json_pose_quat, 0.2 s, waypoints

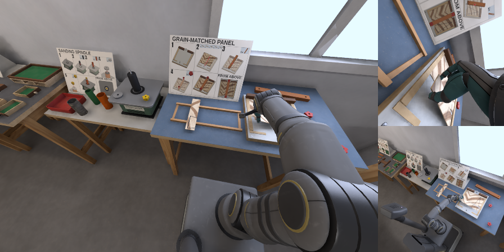R 451 -72 924, 0 -38 -92, 100 0 0, 24, tips 13 13 105, 13 64 106, 5 37 57. Base. Camera 12 172 1371, 59 11 -80, 18 -98 0
{"arm": {"position": [0.451, -0.072, 0.924], "rotation": [0.137, 0.694, 0.693, -0.138], "gripper": 0.024, "thumb": [0.013, 0.013, 0.105], "index": [0.013, 0.064, 0.106], "middle": [0.005, 0.037, 0.057]}, "base": [0.000, 0.000, 0.000]}

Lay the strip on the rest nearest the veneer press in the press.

{"arm": {"position": [0.452, -0.072, 0.918], "rotation": [0.136, 0.694, 0.694, -0.137], "gripper": 0.009, "thumb": [0.013, 0.019, 0.104], "index": [0.014, 0.059, 0.105], "middle": [0.005, 0.037, 0.058]}}
